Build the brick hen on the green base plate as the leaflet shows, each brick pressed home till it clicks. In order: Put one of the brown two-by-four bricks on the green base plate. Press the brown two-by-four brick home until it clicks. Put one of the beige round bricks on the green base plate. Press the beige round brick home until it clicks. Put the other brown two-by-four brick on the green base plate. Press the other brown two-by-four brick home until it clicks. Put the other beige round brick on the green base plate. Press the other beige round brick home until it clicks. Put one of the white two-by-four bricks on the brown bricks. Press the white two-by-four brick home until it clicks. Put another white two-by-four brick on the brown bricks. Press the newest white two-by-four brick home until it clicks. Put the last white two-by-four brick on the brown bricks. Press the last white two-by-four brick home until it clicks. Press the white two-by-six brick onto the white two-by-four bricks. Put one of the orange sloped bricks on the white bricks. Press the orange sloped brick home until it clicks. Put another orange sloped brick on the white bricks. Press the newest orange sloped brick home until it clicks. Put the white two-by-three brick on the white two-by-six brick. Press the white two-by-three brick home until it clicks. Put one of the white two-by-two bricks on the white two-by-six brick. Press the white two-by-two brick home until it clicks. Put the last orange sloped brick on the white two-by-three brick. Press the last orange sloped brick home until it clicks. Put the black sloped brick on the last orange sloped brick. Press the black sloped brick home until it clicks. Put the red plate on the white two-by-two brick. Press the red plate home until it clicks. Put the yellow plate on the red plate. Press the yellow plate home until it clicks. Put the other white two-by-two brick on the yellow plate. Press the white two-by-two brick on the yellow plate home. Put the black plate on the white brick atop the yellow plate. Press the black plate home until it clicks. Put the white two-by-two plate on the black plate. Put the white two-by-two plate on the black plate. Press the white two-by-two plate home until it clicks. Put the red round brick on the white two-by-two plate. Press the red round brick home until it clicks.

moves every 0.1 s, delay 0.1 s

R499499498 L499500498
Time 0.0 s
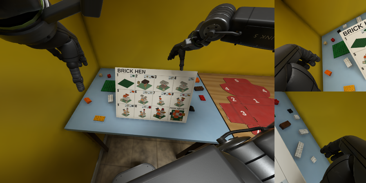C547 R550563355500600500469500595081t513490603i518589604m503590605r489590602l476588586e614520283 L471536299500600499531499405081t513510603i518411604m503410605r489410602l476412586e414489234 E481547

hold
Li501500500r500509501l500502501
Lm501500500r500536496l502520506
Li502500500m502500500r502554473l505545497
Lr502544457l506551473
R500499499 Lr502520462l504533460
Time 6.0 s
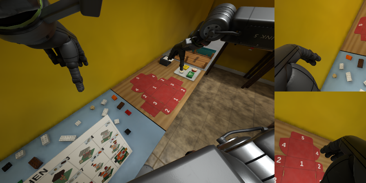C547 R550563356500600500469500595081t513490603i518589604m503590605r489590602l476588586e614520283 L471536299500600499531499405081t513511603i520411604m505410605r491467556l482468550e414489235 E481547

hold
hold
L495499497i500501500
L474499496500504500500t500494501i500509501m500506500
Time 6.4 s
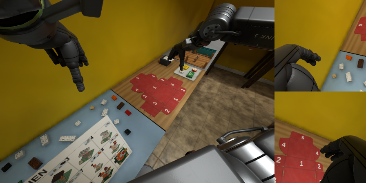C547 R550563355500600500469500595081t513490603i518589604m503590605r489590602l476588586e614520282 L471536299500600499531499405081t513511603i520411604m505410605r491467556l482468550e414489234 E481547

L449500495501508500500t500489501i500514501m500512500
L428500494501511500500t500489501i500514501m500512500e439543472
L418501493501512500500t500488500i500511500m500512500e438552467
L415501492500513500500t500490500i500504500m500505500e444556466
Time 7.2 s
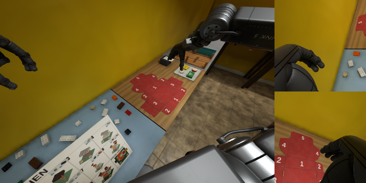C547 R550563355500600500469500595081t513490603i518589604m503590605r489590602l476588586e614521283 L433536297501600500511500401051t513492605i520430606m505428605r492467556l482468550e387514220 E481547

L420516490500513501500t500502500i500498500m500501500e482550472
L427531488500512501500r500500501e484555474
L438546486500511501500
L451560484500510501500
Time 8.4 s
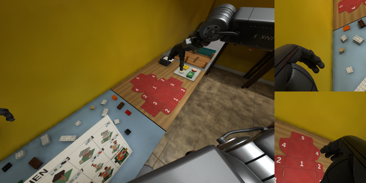C547 R550563355500600500469500595081t513490603i518589604m503590605r489590602l476588586e614521283 L384588285501600500477500403048t513491605i520430605m505431605r492466556l482467550e381565191 E481547

L474577483500507501500
L474577483500507501500e504498491
L474576482500507501500e499488498
L473576482500507501500e493479508
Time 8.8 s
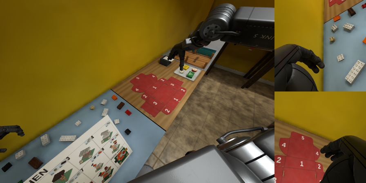C547 R550563356500600500469500595081t513490603i518589604m503590605r489590602l476588586e614520283 L376612281501600500470500405048t513491605i520430605m505431605r492466556l482467550e383566187 E481547

L473576482500507501500e488478520
L473576483500506501500e485482530
L473575483500506501500e484489540
L475568485500505502500e486497543
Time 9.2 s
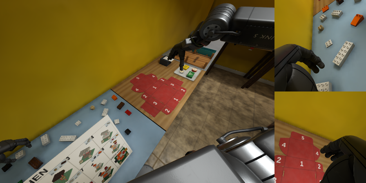C547 R550563356500600500469500595081t513490603i518589604m503590605r489590602l476588586e614520283 L369633276502600500463501407048t513491605i520430605m505431605r492466556l482467550e380560192 E481547

L479557487500505502500e489502541
L486538491e493504529
Le497504516
hold
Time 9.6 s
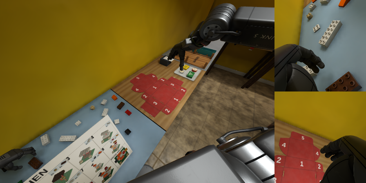C547 R550562355500600500469500595081t513490603i518589604m503590605r489590602l476588586e614520282 L362653272501600500458500409048t513491605i520430605m505431605r492466556l482467550e377560205 E481547

hold
hold
hold
hold
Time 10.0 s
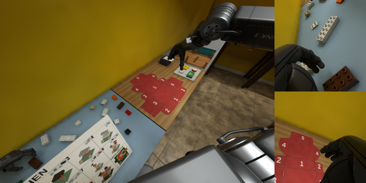C547 R550562355500600500469500595081t513490603i518589604m503590605r489590602l476588586e614520283 L361654272500600500458500409048t513491605i520430605m505431605r492466556l482467550e376560206 E481547

hold
hold
L502499499
hold
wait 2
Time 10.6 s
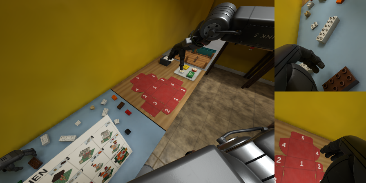C547 R550562355500600500469500595081t513490603i518589604m503590605r489590602l476588586e614520283 L361654272500600500458500409048t513491605i520430605m505431605r492466556l482467550e376560206 E481547

L504510499
L506521499
L506528499
L504529499
L502524499
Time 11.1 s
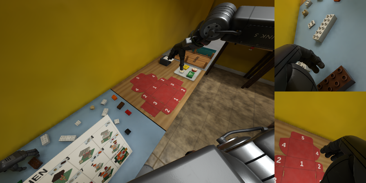C547 R550562356500600500469500595081t513490603i518589604m503590605r489590602l476588586e614520283 L362659272500600500458500409048t513491605i520430605m505431605r492466556l482467550e376561209 E481547

L501517498
L501509498
hold
hold
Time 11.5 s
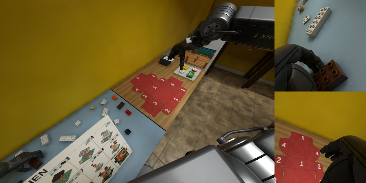C547 R550562355500600500469500595081t513490603i518589604m503590605r489590602l476588586e614520283 L363665272501600500458500409048t513491605i520430605m505431605r492466556l482467550e376565211 E481547

L501502499m500499500
hold
hold
L501498499t500497500i500503500m500502501
L501495499t500495500i500505500m500505500
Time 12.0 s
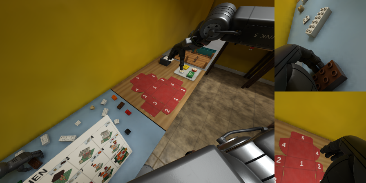C547 R550562356500600500469500595081t513490603i518589604m503590605r489590602l476588586e614520283 L363665272500600500458500409048t512491604i520430605m505431605r492466556l482467550e376566211 E481547

L500494499
L500495499t500495500i500505500m500505500
Lt500496500i500505500m500505500
Lt500496500i500505500
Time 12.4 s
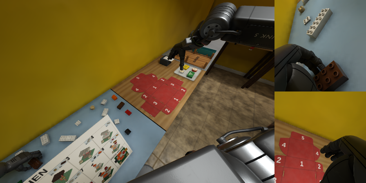C547 R550562355500600500469500595081t513490603i518589604m503590605r489590602l476588586e614520283 L363664271500600500458500409037t512486604i520436605m505436605r492466556l482467550e376565210 E481547

Lt500496500i500505500m500505500
Lt500496500i500505500m500505500
Lt500499500i500505500m500505500
Lt500498500i500501500m500501500
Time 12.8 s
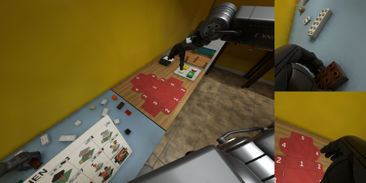C547 R550562355500600500469500595081t513490603i518589604m503590605r489590602l476588586e614520283 L363664271500600500458500409029t512484605i520442606m505442605r492466556l482467550e376565210 E481547

Lt501492498i500502499m500501499r500500499l501500499
Lt501487497i500504498m500503498r500500497l501500498
L501497499t501486497m500505498
L501485499t501488498i499507499m500506498l500500498
L501469498500498500500r500500498l500500498
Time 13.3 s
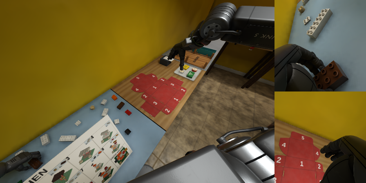C547 R550562355500600500469500595081t513490603i518589604m503590605r489590602l476588586e614520283 L363664271500600500458500409028t513481604i520441605m505441605r492466554l482467549e376565210 E481547

L499449489500490500500r500500498
Re500500500 L498434478500481500500r500500498l501500498e514465442
L497425469501474500500
L497421465501470500500r500500498l500500498
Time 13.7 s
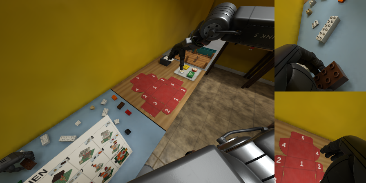C547 R550562355500600500469500595081t513490603i518589604m503590605r489590602l476588586e614520282 L362649268500600500469500405028t513481604i520442606m505441605r492467551l482467546e380555194 E481547

L496420464501468500500
L496426462500465499500
L496448459500463499500r500499498l500499498
L496477456500460499500
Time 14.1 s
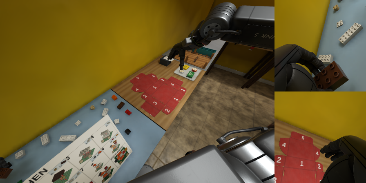C547 R550562356500600500469500595081t513490603i518589604m503590605r489590602l476588586e614520283 L361627258500600500499500400028t513481604i520442606m505441605r492467550l482467545e387542181 E481547

L496513456500460499500
L496543459501461499500
L496563461501464499500r500499499l500499500e471492555
L496572461500465500500e467520547
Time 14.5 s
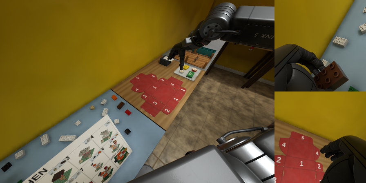C547 R550562356500600500469500595081t513490603i518589604m503590605r489590602l476588586e613520283 L359629244501600501545500411028t513481604i520442606m505441605r492466548l482466543e389525187 E481547

L496568463499469500500
L497560467498474501500
L499549476499483501500
L500541486
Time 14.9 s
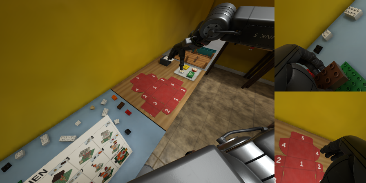C547 R550562356500600500469500595081t513490603i518589604m503590605r489590602l476588586e614520283 L358649233501600501571500430028t513481604i520442606m505441605r492465547l482465543e382537195 E481547

L501532494
L501524499
L501514500
L501507499
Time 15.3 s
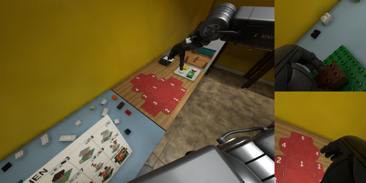C547 R550562356500600500469500595081t513490603i518589604m503590605r489590602l476588586e614520283 L358659231501600501575500434028t513481604i520442606m505441605r492465547l482465543e380545196 E481547

hold
hold
hold
hold
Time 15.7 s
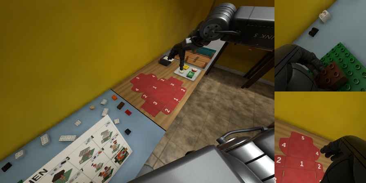C547 R550562356500600500469500595081t513490603i518589604m503590605r489590602l476588586e614520283 L358661231501600501575500434028t513481604i520442606m505441605r492465547l482465543e379545196 E481547

hold
hold
hold
L500500499
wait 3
L499499500500499499500
L498499500501499498500
hold
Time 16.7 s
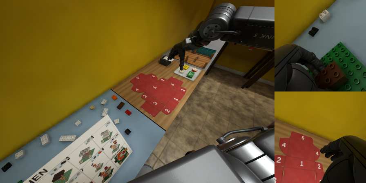C547 R550562356500600500469500595081t513490603i518589604m503590605r489590602l476588586e614520283 L357661231502600501575500434028t513481604i520442606m505441605r492465547l482465543e379546196 E481547

hold
L500502499
L501504499
L501504499
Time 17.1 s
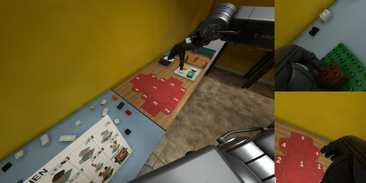C547 R550562356500600500469500595081t513490603i518589604m503590605r489590602l476588586e614520283 L357661231503600502575499434028t513481604i520442606m505441605r492465547l482465543e379546196 E481547

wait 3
Lt501494499i500503499m500503499
L501499499t500501500i500501500m500501500
Li500499500m500499500
L501496499t500501500i500498500m500498500
L500485499t500502500i500497500m500497500
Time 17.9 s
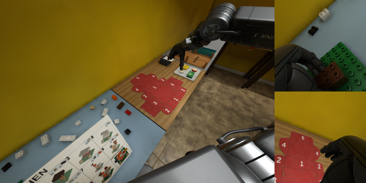C547 R550562356500600500469500595081t513490603i518589604m503590605r489590602l476588586e614520283 L357662231503600502575499434030t512483605i520441606m505441605r492465547l482465543e379546196 E481547

L499474501t500503500i500497500m500497500
L490476508499500501500t500505500i500493500m500495500r500501503l500502502
L483486516498500502500i500495500m500495500l500501503
L483499515t500502500l500502504
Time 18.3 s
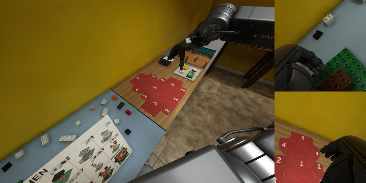C547 R550562356500600500469500595081t513490603i518589604m503590605r489590602l476588586e614520283 L354655233501600501575499434041t512488605i520434606m505435605r492466549l482466545e380541196 E481547

L489509510r500500505
L495518504500500501500l500500501
L499523501l501500501
L501521499r500500502l501500503
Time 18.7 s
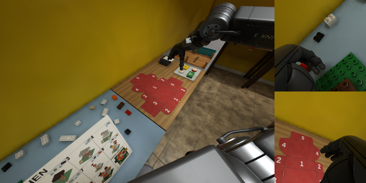C547 R550562356500600500469500595081t513490603i518589604m503590605r489590602l476588586e614520283 L351658236501600500575499434043t512489605i520434606m505433605r492466554l481467547e379544197 E481547

L502520498l500500501
L501519498l500500502
L499515499t501500501
L498497499
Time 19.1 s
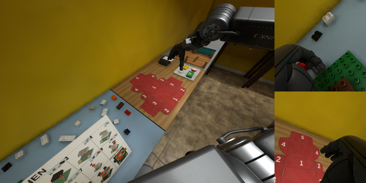C547 R550563356499600500469500595081t513490603i518589604m503590605r489590602l476588586e612520283 L350660236501600499575499434041t511487603i520434606m505433605r492466555l482467549e376547198 E481547

L500477498t502501502
L506470493
L514468487
L516479487
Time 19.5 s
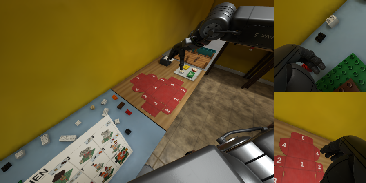C547 R550562356500600500469500595081t513490603i518589604m503590605r489590602l476588586e615520283 L354653234501600500575499434042t513488605i520434606m505433605r492466555l482467550e381539197 E481547

Lt500500499
L505496496
hold
hold
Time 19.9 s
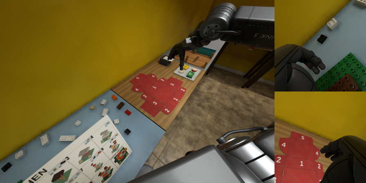C547 R550562356500600500469500595081t513490603i518589604m503590605r489590602l476588586e613520283 L355650232500600500575500434042t513488604i520434606m505433605r492466555l482467550e381536196 E481547

hold
E502500
E516504
E544511
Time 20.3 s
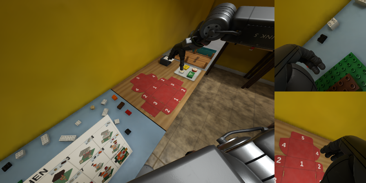C547 R552562355500600500470500596081t513490603i518589604m503590605r489590602l476588586e615520281 L355650235500600500574500433042t513488604i520434606m505433605r492466555l482467550e381536198 E482547

E578519
E610526
E632532
E642534
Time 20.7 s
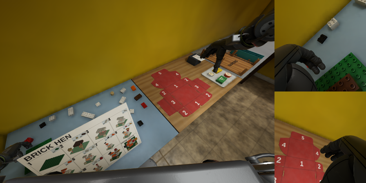C553 R595561328500600500509500600081t513490603i518589604m503590605r489590602l476588586e625519236 L367649292500600500543500410042t513488604i520434606m505433605r492466555l482467550e377534249 E505553

E638533
E620529
E590522
E553513
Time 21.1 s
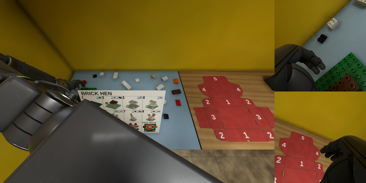C560 R630559269500600500559500581081t513490603i518589604m503590605r489590602l476588586e609517175 L416647355500600500491500400042t513488604i520434606m505433605r492466555l482467550e402532313 E535560

hold
hold
hold
hold
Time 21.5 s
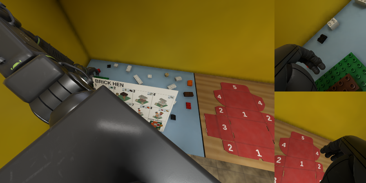C561 R633558258500600500566500575081t513490603i518589604m503590605r489590602l476588586e603516166 L427647362500600500482500402042t513488604i520434606m505433605r492466555l482467550e409532321 E540561

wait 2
L505490499501512501500t500503500i500497500m500497500e496494492
L511480500501525502500
L517468504501533502500
L519461507501535501500
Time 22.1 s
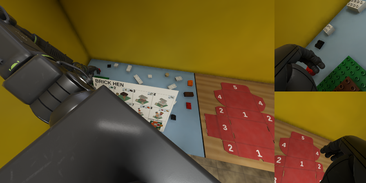C561 R633558258500600500566500575081t513490603i518589604m503590605r489590602l476588586e603516166 L430642363499600501463500407047t513490604i520431606m505431605r492466555l482467550e408529318 E540561

L516459511500527501500e479493463
L510461515500516501500e495484482
L507463518499508501500e514472503
L508463522499503499500e531462520
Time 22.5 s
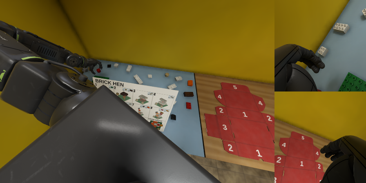C561 R633558258500600500566500575081t513490603i518589604m503590605r489590602l476588586e603516167 L434631367499600501443500418048t513491604i520431606m505430605r492466555l482467550e404526311 E540561

L511458530498497497500
L509456538497488495500
L498470539498478495500
L484490535499469497500
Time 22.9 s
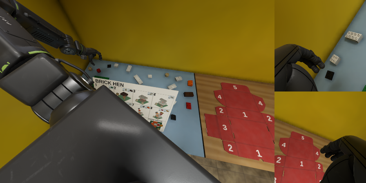C561 R633559258500600500566500575081t513490603i518589604m503590605r489590602l476588586e603516166 L436617378502600499450500413048t513491604i520431606m505430605r492466555l482467550e417512318 E540561

L474509525500468498500e463538482
L471520516499470499500e452555475
L473525511499473500500e458557477
L472531511500471501500e470556487
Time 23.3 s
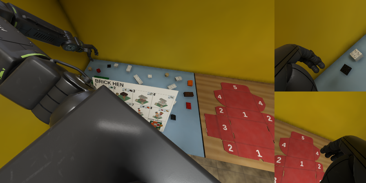C561 R633558258500600500566500575081t513490603i518589604m503590605r489590602l476588586e603516166 L428621385504600499481500402048t513491604i520431606m505430605r492466555l482467550e406524313 E540561

L469536513500467502500
L464540515500463502500
L461542515500460502500
L459544515500459502500
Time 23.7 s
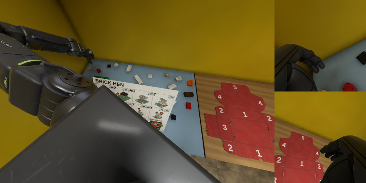C561 R633558258500600500566500575081t513490603i518589604m503590605r489590602l476588586e603516166 L417632390503600499519499402048t513491604i520431606m505430605r492466555l482467550e402539314 E540561

L458544515500459503500
L461541513500462503500
L466535511500467502500
L476525508500476502500
